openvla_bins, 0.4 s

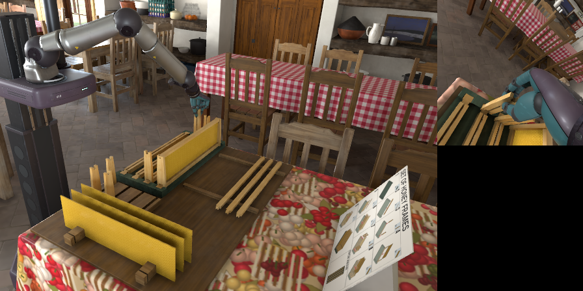R -101 -154 1636, -3 87 49, 48 -42 77, 5, tips 15 36 124, 24 56 125, 7 56 125, -10 43 56, -22 42 51. Base. Camera 1526, 5 -89 -45

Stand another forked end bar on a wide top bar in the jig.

125 132 124 128 128 128 0 128 128 128 128 128 128 128 128 128 128 128 128 128 128 128 128 128 128
